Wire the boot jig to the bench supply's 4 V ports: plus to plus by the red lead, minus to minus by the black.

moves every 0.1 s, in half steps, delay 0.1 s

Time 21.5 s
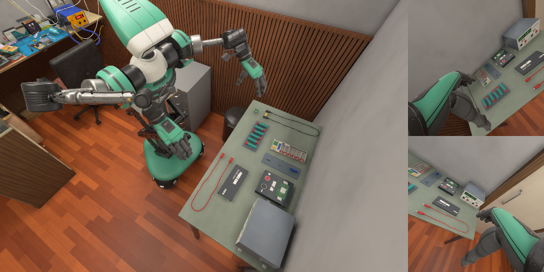C556 R474658346500600500577500436096t515488623i521606624m504606625r487607622l472604602e369609362 L550653420500600500423500563096t515512623i521394624m504394625r487393622l472396602e536645510

hold
B502499502
B508498509
B516496518
B523494525
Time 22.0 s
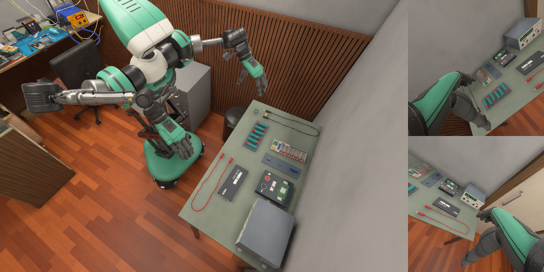C556 R479658345500600499579500438096t515488623i521606624m504606625r487607622l472604602e374609358 L552652421500600500421500561096t515512623i521394624m504394625r487393622l472396602e537645511

R507504494 L507504494 B529492531
B534492537
B536491540
B536491541
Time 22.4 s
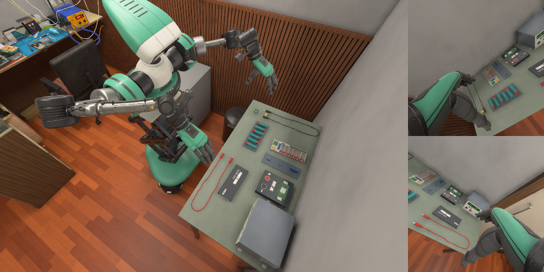C556 R501658340500600500585500447096t515488623i521606624m504606625r487607622l472604602e395609342 L566653423500600500415500552096t515512623i521394624m504394625r487393622l472396602e541645512

B535492539
B533492536
B528493531
B522494525
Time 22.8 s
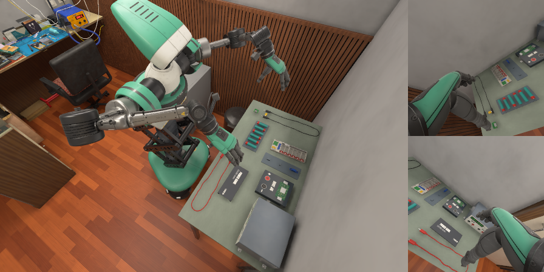C556 R524658338499600500590500457096t515488623i521606624m504606625r487607622l472604602e418609329 L580653428499600500410500543096t515512623i521394624m504394625r487393622l472396602e544645513

B515496517
B508498509
hold
hold
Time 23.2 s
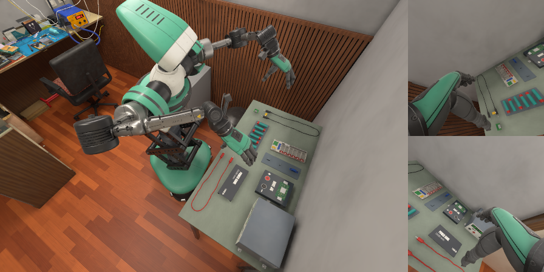C556 R531658338499600500592500460096t515488623i521606624m504606625r487607622l472604602e426609325 L583653430499600500408500540096t515512623i521394624m504394625r487393622l472396602e545645514

hold
hold
hold
hold
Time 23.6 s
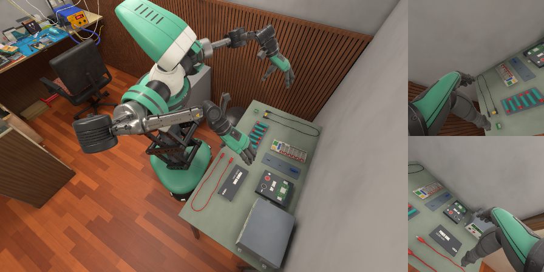C556 R530658338500600500591500460096t515488623i521606624m504606625r487607622l472604602e425609325 L583653430500600500408500540096t515512623i521394624m504394625r487393622l472396602e545645514

hold
hold
hold
Ri499500500m500490500r500497501
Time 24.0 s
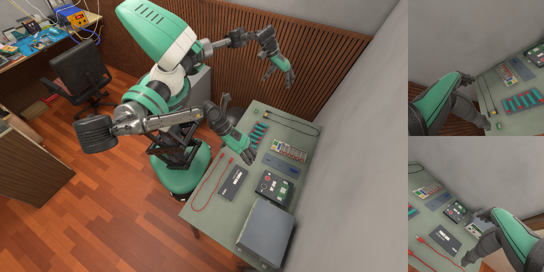C556 R530658339500600500591500460096t515488623i521606624m504606625r487607622l472604602e425609325 L583653430500600500408500540096t515512623i521394624m504394625r487393622l472396602e545645514

Ri497500500m500466493r500476499l501488505
Ri495500500m501446471r501442481l505457504
Ri495500500m502453457r502441455l507438480
Rm501475463r503465451l505452456
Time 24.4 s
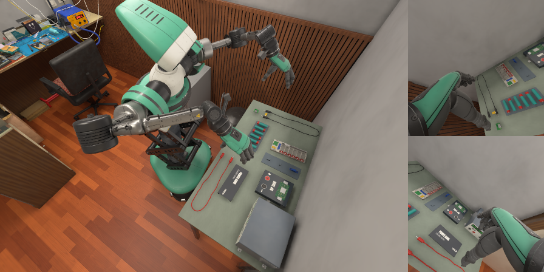C556 R530658339500600500591500460075t515488623i516605624m505551597r489549601l476558604e425609325 L583653430500600500408500540096t515512623i521394624m504394625r487393622l472396602e545645514

Rl502481460
Rm501498493l501499477
Rm501500495l501500495
Rm500500496r500500496l500500496
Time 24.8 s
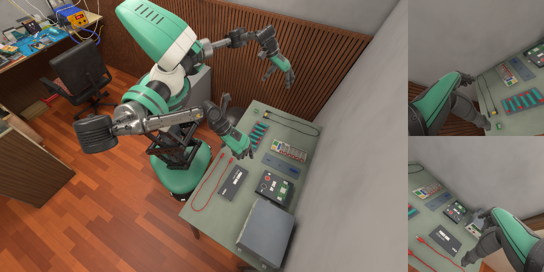C556 R530658338500600500591500460072t515488623i515605624m506544577r490540570l479539562e425609325 L583653430500600500408500540096t515512623i521394624m504394625r487393622l472396602e545645514

R498504502502500500500t500504501i500490502
R498518509509504496500t500510501i500484501l500501498
R498538519515506493500t500511501i500485496
R499564533516506490500t500511500i500488490
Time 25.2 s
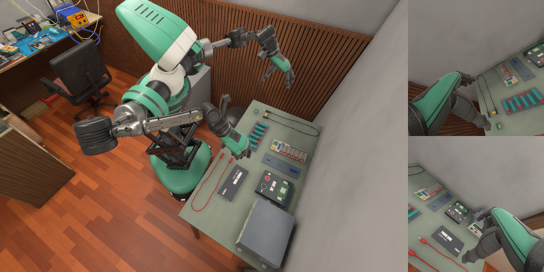C556 R530664342504600507590500457052t515498624i515587622m506544574r490540567l479539560e425611324 L583653430500600500408500540096t515512623i521394624m504394625r487393622l472396602e545645514

R499582543516506490500t500510495i501489484
R498590547517506492500t500512487i501489487
R497590546515504493500t500512483i501490493
R497590546513504493500t500510487i501490498
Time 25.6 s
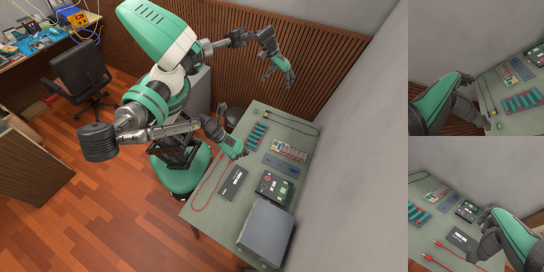C556 R530681351509598517589500454031t516513613i516574608m506544574r490540567l479539560e427615321 L583653430500600500408500540096t515512623i521394624m504394625r487393622l472396602e545645514

R497590546511504494500t501511494i501495500
R499592545511504494500t502510498i501495500
R499592543513504493500t501507500i500499500
R498592541513506493500t500504498i501492497m500500498r500501498l500500498
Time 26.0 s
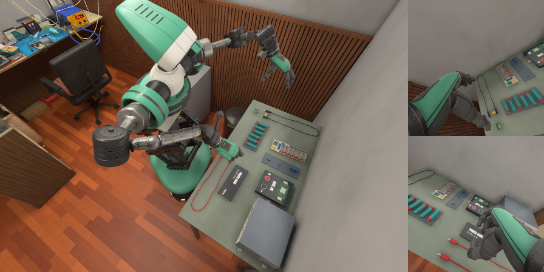C556 R530702361514596524587500451016t517525607i517568608m506543574r490540567l479539560e437619319 L583653430500600500408500540096t515512623i521394624m504394625r487393622l472396602e545645514

R498592537513506493500t499497500i500497500m501500500r500500499l500500499
R499592535513506493500t500501500m500500501
R499584527511506494500t501503501m500500501r500500501l500500501
R499564516507502494500
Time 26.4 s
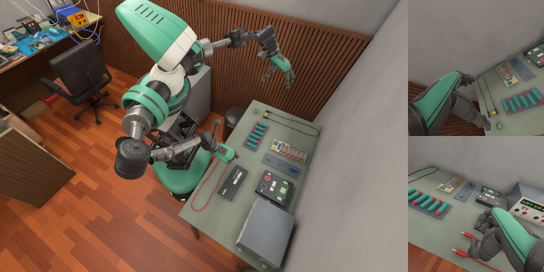C556 R530722369519593532585501448013t517526606i518565608m506543574r490540566l479539559e449632315 L583653430500600500408500540096t515512623i521394624m504394625r487393622l472396602e545645514

R500542508t501506498i501494498m500500499r500500499l501500500
R501520504t500501500i500501500m500501500r499500500e515512501
R500506500500502500500i500502500r499500500e511492504
Rm500500501r500500501l500500501e509488506
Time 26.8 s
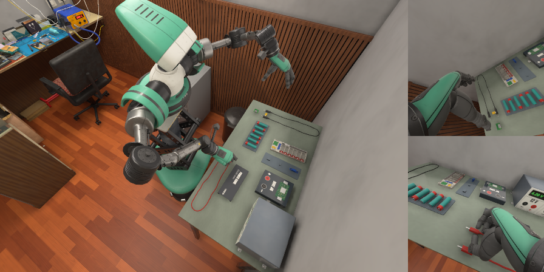C556 R530728370520592533585500448010t517529606i518564607m506544574r490540566l479539559e452636315 L583653430500600500408500540096t515512623i521394624m504394625r487393622l472396602e545645514

R500500500
hold
hold
R511516492
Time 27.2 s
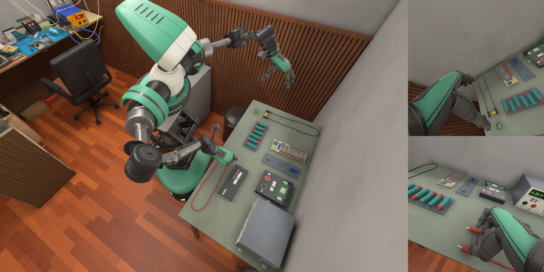C556 R530728370520592533585500448011t517529607i518565607m506544575r490540567l479539560e453635315 L583653430500600500408500540096t515512623i521394624m504394625r487393622l472396602e545645514

R521532485
R520540488
R512538491e521522504
R505530495e515514501
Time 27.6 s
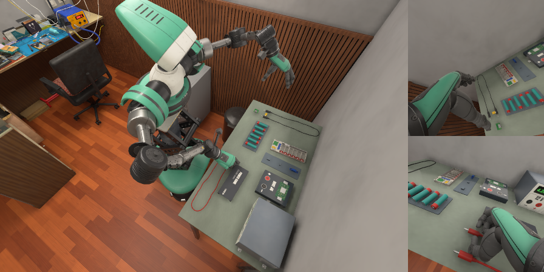C556 R534736367520592533585500448011t517529607i518565607m506544575r490540567l479539560e457639316 L583653430500600500408500540096t515512623i521394624m504394625r487393622l472396602e545645514

R502522498
R498520498i499501501
hold
hold
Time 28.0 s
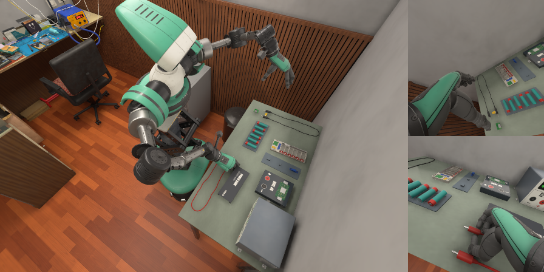C556 R534738367520592533585500448010t518529606i518565607m506543575r490540567l479539560e459641316 L583653430500600500408500540096t515512623i521394624m504394625r487393622l472396602e545645514

R500504500500500500500i500500501
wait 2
Rt499505501i500496501
hold
Ri501495500
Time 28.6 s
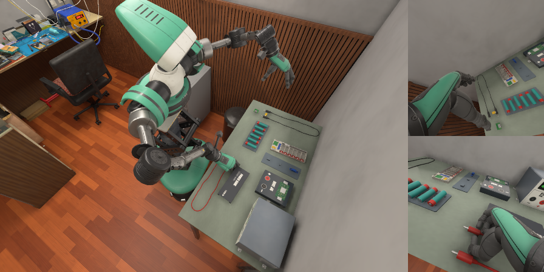C556 R535738367521592533585500448007t518531606i518563608m506543574r490540567l479539560e459641316 L583653430500600500408500540096t515512623i521394624m504394625r487393622l472396602e545645514

Ri501495500
Rt500502500i501495500
Rt500499500i500499500
Rt500502498i500497498m500500499r500500498l500500499
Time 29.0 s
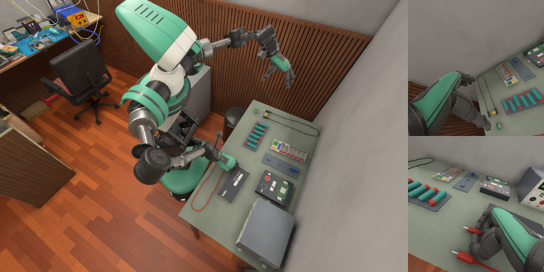C556 R535738367521592533585500448003t518533606i519558608m506543574r490540567l479539560e459641316 L583653430500600500408500540096t515512623i521394624m504394625r487393622l472396602e545645514

Rt500507496i501493496m500500497r500500497l500500497
Rt501510495i502491495r500500497l501500497
Rm500500497r500500497
R498498500t500510496i501490496m500500497r500500497l501501497
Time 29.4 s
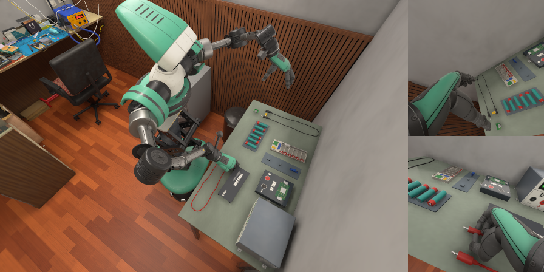C556 R535739367521592533585500448001t518534605i520557606m506543572r490540564l479539557e459641316 L583653430500600500408500540096t515512623i521394624m504394625r487393622l472396602e545645514

R498488500t500510496m500500497r500500497
R498472500t501508496i501491496m500500497r500500497l500500498
R498454502t501505498i501494497m500500497r500500497l500500498
R500448500t501504499i501496498m500500497l500500498
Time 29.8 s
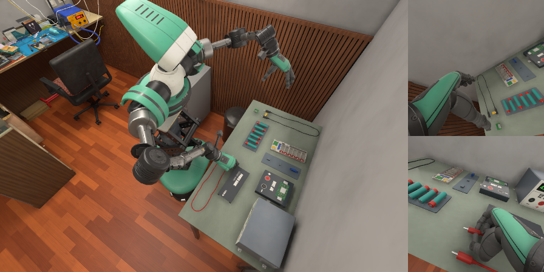C556 R534735367520592533585500448001t518534606i519557608m506544568r490540560l479540554e456637316 L583653430500600500408500540096t515512623i521394624m504394625r487393622l472396602e545645514

R500456500m500500497r500501498l500501498
R500472502t500504498i501495498m500500497r500501498l500501498
R500488500m500501498
hold
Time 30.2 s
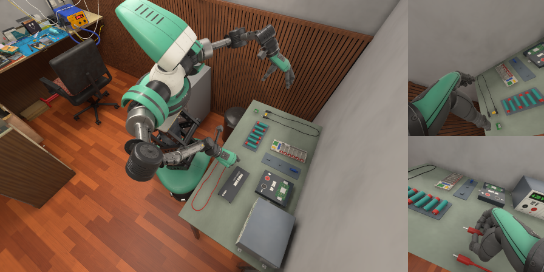C556 R534726367521592533585500448002t518534606i519557608m506544564r490541557l478541552e454633316 L583653430500600500408500540096t515512623i521394624m504394625r487393622l472396602e545645514

Rm500501499r499501499l500501499
hold
hold
R498474498500504500500i501495497r500502500
R496446493502508500500e475462505
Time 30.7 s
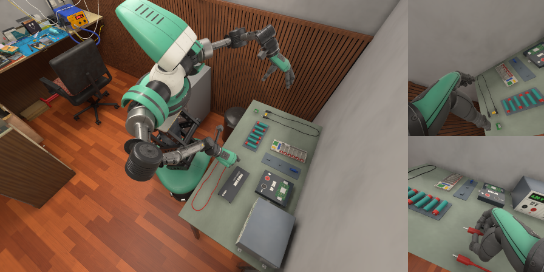C556 R534726367520592533585500447002t518534606i519557608m506545563r490542556l478542551e453632316 L583653430500600500408500540096t515512623i521394624m504394625r487393622l472396602e545645514

R493422485504518501500
R491412477504526501500
R489418468505532503500t501506497i501493496
R487432460507536503500t501507497i501492496
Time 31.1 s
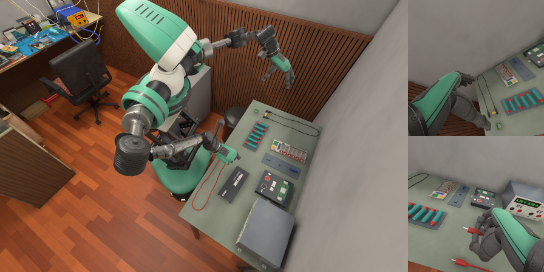C556 R533709363526591532576502435002t518534606i519557608m506545563r490543556l478542551e442622317 L583653430500600500408500540096t515512623i521394624m504394625r487393622l472396602e545645514

R484446454507536503500t501508496i502491495
R483456446505536503500t501510495i502491495
R481464441505538503500t501511494i502490494
R480472435507538503500t501511495
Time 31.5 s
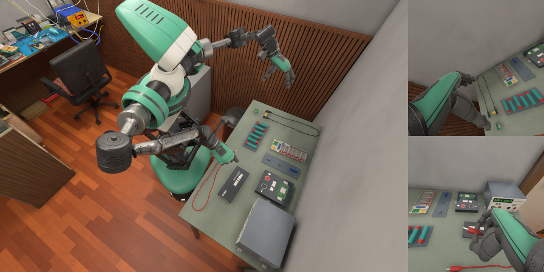C556 R530697352533590529556506417002t518534606i519557607m506545563r490543556l478542551e431622317 L583653430500600500408500540096t515512623i521394624m504394625r487393622l472396602e545645514

R481480430507538503500i501489494
R481488426507538503500t501511495
R482496424504538501500
R482502422504538501500
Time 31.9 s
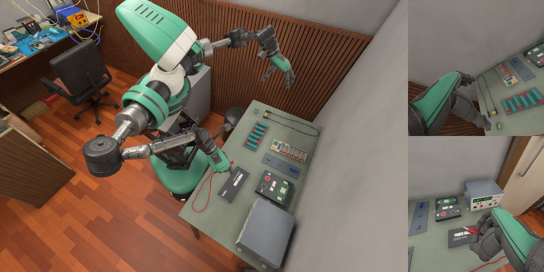C556 R526694337539589524530512405001t518534606i518557607m506545563r490543556l478542551e423629315 L583653430500600500408500540096t515512623i521394624m504394625r487393622l472396602e545645514

R481508420507538503500
R483516420507536503500
R486522421505536503500
R486526423505538503500t501510495i502490495r500500499
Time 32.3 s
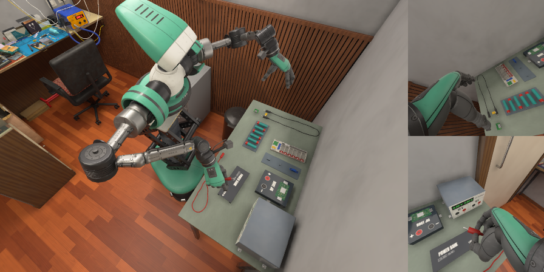C556 R522696320544588517503517402001t518534606i519557607m506545563r490543556l478542551e419634314 L583653430500600500408500540096t515512623i521394624m504394625r487393622l472396602e545645514

R488532425506538501500t501509496i501491496
R491538428506538501500t501507497i501493496
R494544432507538503500t501505498i501495497
R499548435507536503500t501506497i501493496
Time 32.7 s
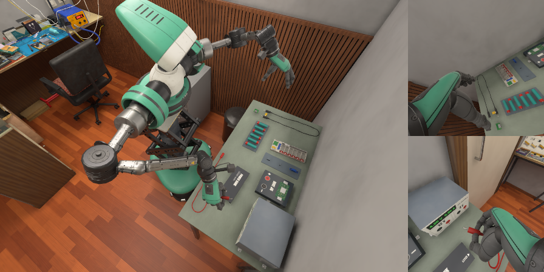C556 R519704303546588508475522406002t518534606i518557608m506545563r490543556l478542550e423633314 L583653430500600500408500540096t515512623i521394624m504394625r487393622l472396602e545645514

R503554436504536501500i501494497
R507562437504534501500t501507497i502493496
R513570444504526501500t501508496i502491495
R517572454504518501500t501509496i502490495
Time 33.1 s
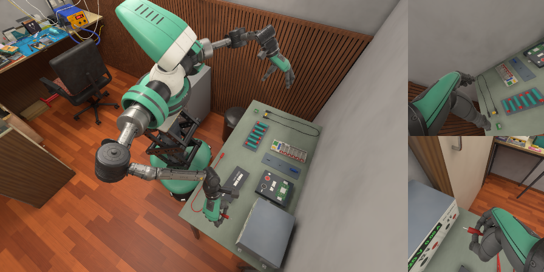C556 R520717289546589500451525416002t518534606i519557608m506545563r490543556l478542550e436631314 L583653430500600500408500540096t515512623i521394624m504394625r487393622l472396602e545645514

R516560468502510500500t501511495i501489494
R512542479t501512494
R506522491
R504506497t501510496i502490495
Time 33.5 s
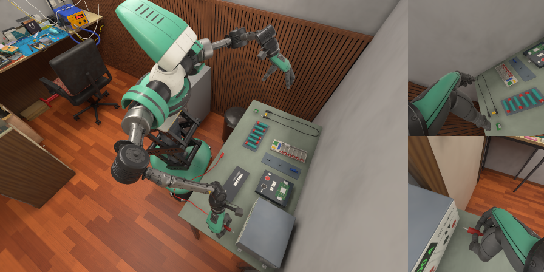C556 R524729282546589498446526420001t518534606i518557608m506545563r490543556l478542550e445634314 L583653430500600500408500540096t515512623i521394624m504394625r487393622l472396602e545645514

Rt501506498i501494497
R500500500t501505498i501495497
hold
hold
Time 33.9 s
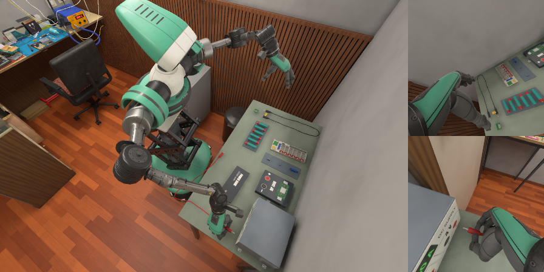C556 R524729282546589498446526420002t518534607i518557608m506545563r490543556l478542550e445634314 L583653430500600500408500540096t515512623i521394624m504394625r487393622l472396602e545645514

hold
hold
hold
hold
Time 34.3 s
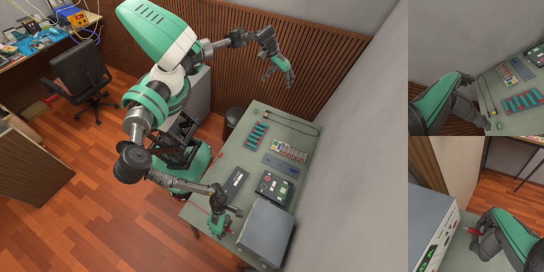C556 R524729282546589498446526420002t518534607i518557608m506545563r490543556l478542550e445634314 L583653430500600500408500540096t515512623i521394624m504394625r487393622l472396602e545645514

hold
hold
hold
hold
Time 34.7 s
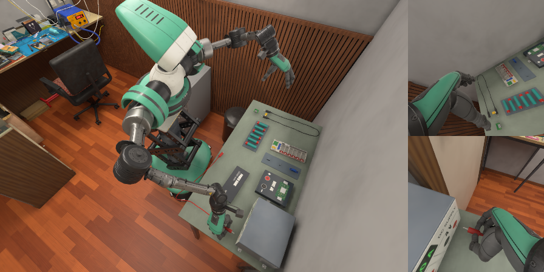C556 R524729282546589498446526420002t518534607i518557608m506545563r490543556l478542550e445634314 L583653430500600500408500540096t515512623i521394624m504394625r487393622l472396602e545645514

R505500493500498498500
R512500487498496498500
R514500487498496498500
R512500491
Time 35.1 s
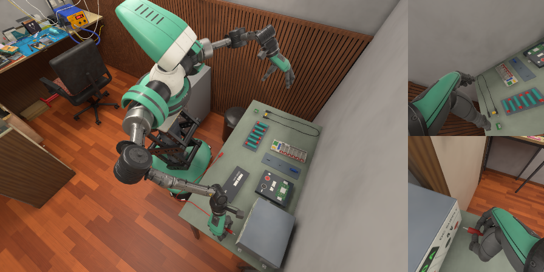C556 R526729280547588498449526418002t518534607i518557608m506545563r490543556l478542550e446634314 L583653430500600500408500540096t515512623i521394624m504394625r487393622l472396602e545645514

R507500494
hold
R500498500
hold
hold
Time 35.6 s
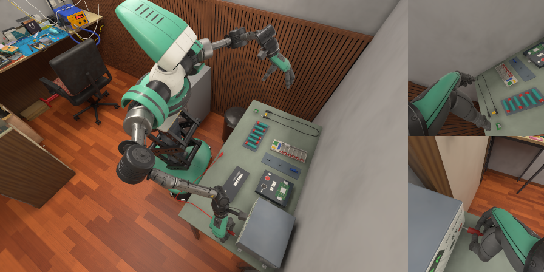C556 R527729279547588498449526418002t518534607i518557608m506545563r490543556l478542550e447635314 L583653430500600500408500540096t515512623i521394624m504394625r487393622l472396602e545645514

hold
R504498499500500498500
R508498498
R509500496500500498500
R509500494
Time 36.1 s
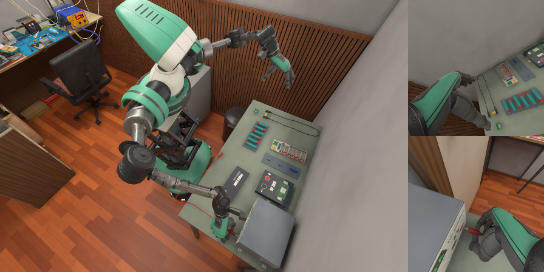C556 R528729279548588498449526418002t518534607i518557608m506545563r490543556l478542550e448635314 L583653430500600500408500540096t515512623i521394624m504394625r487393622l472396602e545645514

R509498494
R509498496
R509500494
R511500494t501507497i501493497
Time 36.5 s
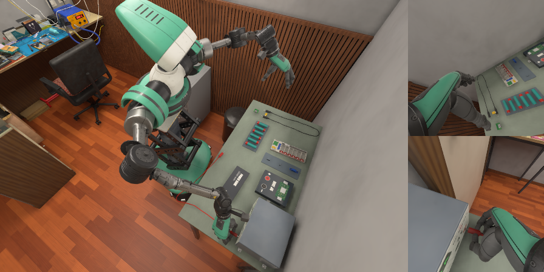C556 R530729277548588498449526418002t517534606i518557608m506545563r490543556l478542550e450635314 L583653430500600500408500540096t515512623i521394624m504394625r487393622l472396602e545645514

R509500496t501508496i501492496
R505498497t502509496i502491495
Rt502510495i502490494
Rt502511495i502489494
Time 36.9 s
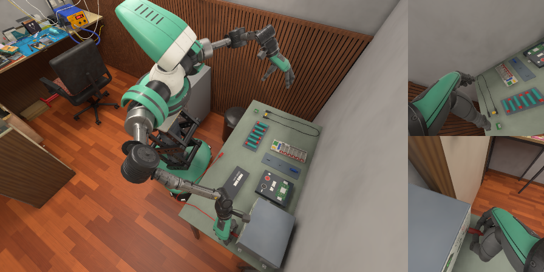C556 R531729277548588498449526418001t517534606i519557608m506545563r490543556l478542550e451635315 L583653430500600500408500540096t515512623i521394624m504394625r487393622l472396602e545645514

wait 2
Rt501506497i501494497
R502498500t501500500i500499500
Rt500499500i500501500
R500500500t500498500i500501500
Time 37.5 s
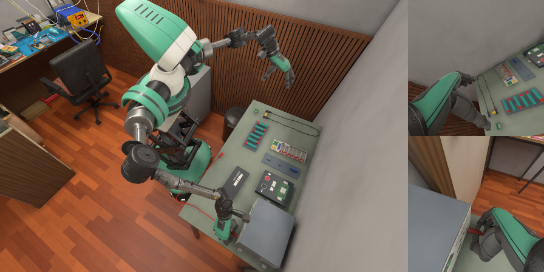C556 R531729277548587498449526418002t517534606i518558608m506545563r490543556l478542550e451635315 L583653430500600500408500540096t515512623i521394624m504394625r487393622l472396602e545645514

R493502506t500497500i500502499
R482502512498498500500
R477502515
R479500515t500501500i499502500m500499503r500499502l500499501
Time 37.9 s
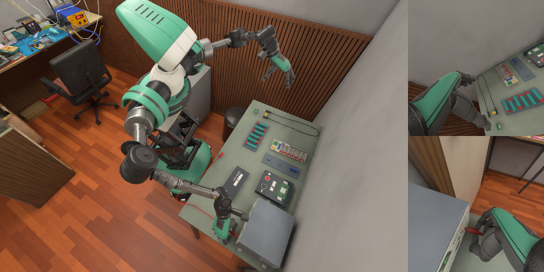C556 R528729279548587497450525417006t517531606i518560607m506545563r490543556l478542550e448635314 L583653430500600500408500540096t515512623i521394624m504394625r487393622l472396602e545645514

R488500509t501501500i500502500m500499507r500497503l501498505
R495502503m500498507r500498506l500499504
Rm500500506r500499504l500500504
Rm500500505l501499504
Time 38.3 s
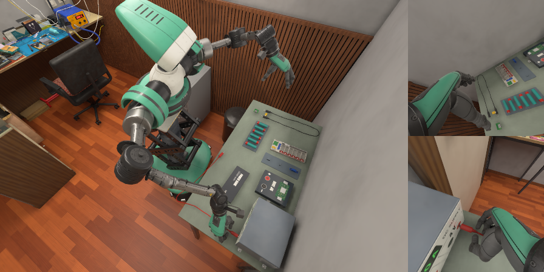C556 R526730280548588497450525417006t517532606i518562607m506543570r490540560l478540555e446635314 L583653430500600500408500540096t515512623i521394624m504394625r487393622l472396602e545645514

Rr500500502
Rr500500502l501499503
Rr500500502l500500502
Rr500500502
Rt500503500i500498500r500500503l500500501
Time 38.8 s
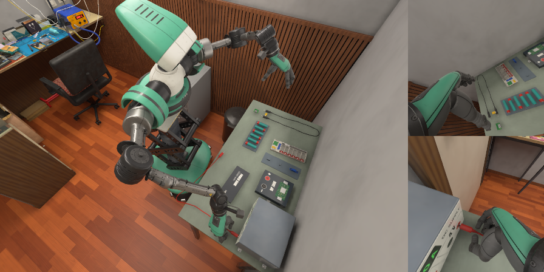C556 R526730280548588497450525417006t517532606i518562607m506543574r490540564l479539559e446635314 L583653430500600500408500540096t515512623i521394624m504394625r487393622l472396602e545645514

Rt500505500i500496500r500500502
Ri500496500
Rt500501499i500499499
Rt501507496i501493496m500500498r500500498l500500498
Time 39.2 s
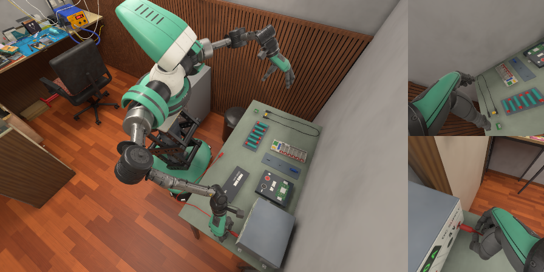C556 R526730280548588497450525417000t517536606i518559607m506543574r490540566l479539560e446635314 L583653430500600500408500540096t515512623i521394624m504394625r487393622l472396602e545645514

Rt500501501i500498501m500500501r499500500l501500500
Rt501503498i501495498m500501500r500500499l500500499
Rt501510494i502489495m500500497r500500497l500500498
R502498500t502512493i503488493l501500497
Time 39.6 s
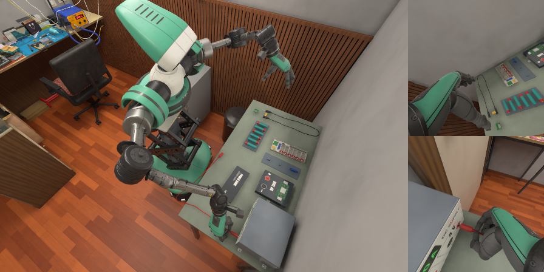C556 R526730280548588497450525417000t518539604i519554606m507544572r490540564l478539558e446635314 L583653430500600500408500540096t515512623i521394624m504394625r487393622l472396602e545645514

R505498497t501509496i501491496m500500497r500500497
R511498494t501507497i501494498m500500497r500500497l501501498
R517496492t501505498i501495498m500500497l500500498
R518496490t501503499i501496499m500500497r500500497l500500498
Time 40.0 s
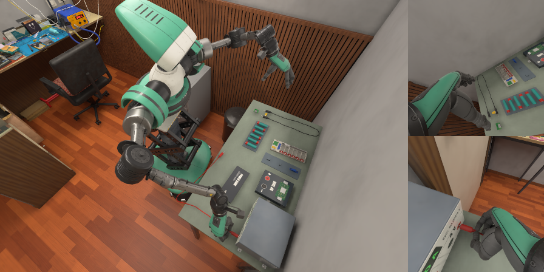C556 R527730280548588497449525418000t517539605i519554606m507543568r490540560l479540555e447635314 L582653430500600500408500540096t515512623i521394624m504394625r487393622l472396602e545645514

R520496488t501502499i500497499m500500497l500500498
R518498490t501501500i500498500m500501498r500501498l500501498
R515498493i500499500m500501500r500502500l500501499
R513498493t502501500m500500502r500501501l500500501
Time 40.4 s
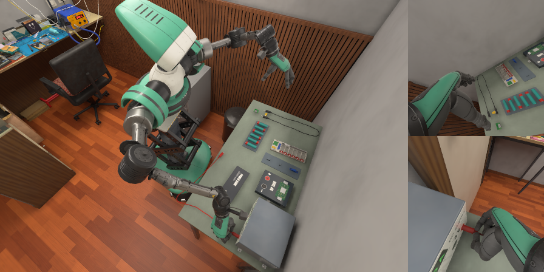C556 R528729279548588497449525418000t516538605i519554607m507544565r490541558l478540553e449635314 L582653431500600500408500540096t515512623i521394624m504394625r487393622l472396602e545645514

Rm500500503r500500503l500500502
Rm500500503l501499503
Rt501501501i500500501m500500503r500500503
Rm500500503l500500502
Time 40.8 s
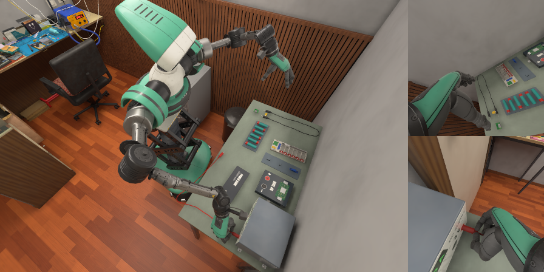C556 R528729279548588497449525418000t517537606i519554607m507544569r490541562l479540556e449635314 L582653431500600500408500540096t515512623i521394624m504394625r487393622l472396602e545645514

Rr500500502l500500502
Rt501501500m500500502 Li499500500m500507500r500502500
Li497500500m500533494r500520501l501508504
Li495500500m501555473r501551487l503537506
Lm502549457r502561457l507561486
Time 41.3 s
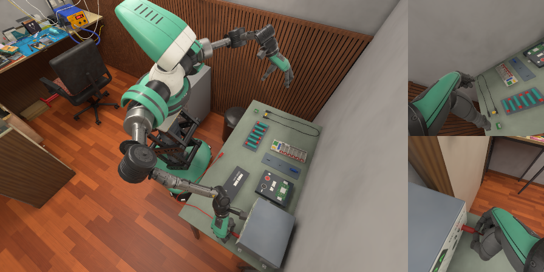C556 R528729279548588497449525418000t517537606i519555607m507544572r490541563l479540558e449635314 L582653431500600500408500540084t515512623i518395624m504431617r488420621l473410608e545645514

Li497500500m502526462r502540448l506552460
Lr502513464l504525456
Lm500502493l500503475
Lm500500494l500500492
